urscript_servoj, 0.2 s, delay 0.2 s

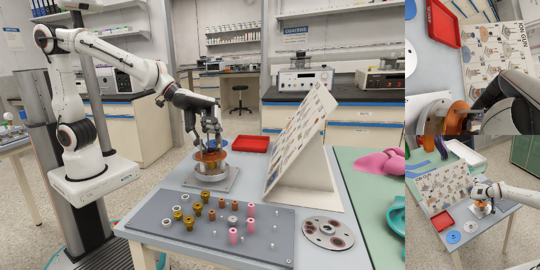R joints -19 -5 119 1 19 -58, 616 180 101, 47 -29 -83, 55 84 2, 9, tips 22 45 177, 23 87 179, 9 63 89, -14 61 79, -31 60 72. Torso joints 378. Base. Camera 1050 -327 373, -64 70 -33, 75 65 -7
servoj([-0.3371, -0.0810, 2.0853, 0.0108, 0.3276, -1.0124])
rq_move(239)
set_thumb([0.022, 0.045, 0.177])
set_index([0.023, 0.087, 0.179])
set_middle([0.009, 0.063, 0.089])
set_ring([-0.014, 0.061, 0.079])
set_little([-0.031, 0.060, 0.072])
set_torso([0.378])
set_base([0.000, 0.000, 0.0000])

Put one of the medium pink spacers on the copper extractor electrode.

servoj([-0.3353, -0.0855, 2.0770, 0.0078, 0.3431, -1.0184])
rq_move(233)
set_thumb([0.022, 0.044, 0.176])
set_index([0.021, 0.090, 0.179])
set_ring([-0.015, 0.062, 0.079])
set_little([-0.030, 0.059, 0.073])
set_base([0.000, 0.000, 0.0002])
